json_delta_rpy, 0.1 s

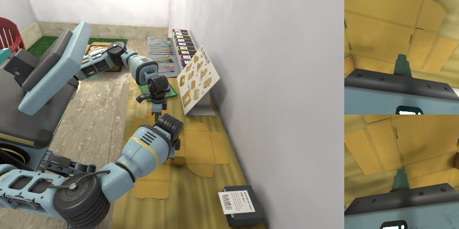R 600 -117 944, 1 13 -99, 10 99 13, 0. L 566 106 932, -1 -7 -100, 11 99 -7, 0. Base. Camera 533 -545 1582, 12 72 -68, 99 -9 7

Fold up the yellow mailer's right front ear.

{"right": {"position": {"x": -24.8, "y": -8.6, "z": -6.1}, "rotation": {"roll": -1.7, "pitch": 0.4, "yaw": -0.1}}, "left": {"position": {"x": -24.9, "y": -1.4, "z": -7.4}, "rotation": {"roll": 1.5, "pitch": 0.2, "yaw": 0.0}}}
